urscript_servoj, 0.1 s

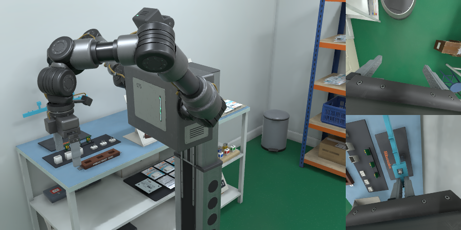R joints 25 111 -57 74 -65 26 -124, 187 -807 1013, 0 0 -100, 17 -99 0, 7. L joints 137 17 -126 88 -74 45 153, 546 203 1232, 0 0 -100, 0 100 0, 110. Torso joints 776. Base. Camera 855 1091 1703, -56 -74 -38, -79 61 -2
servoj([0.4350, 1.9300, -1.0024, 1.2947, -1.1312, 0.4504, -2.1624]) # right
rq_move(238) # right
servoj([2.3919, 0.2958, -2.1965, 1.5317, -1.2853, 0.7878, 2.6687]) # left
rq_move(0) # left
set_torso([0.776])
set_base([0.000, 0.000, 0.0000])

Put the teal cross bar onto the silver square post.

servoj([0.4376, 1.9207, -1.0143, 1.2876, -1.1196, 0.4486, -2.1635]) # right
rq_move(255) # right
servoj([2.3912, 0.2928, -2.1966, 1.5292, -1.2856, 0.7887, 2.6688]) # left
set_base([0.000, 0.000, -0.0004])
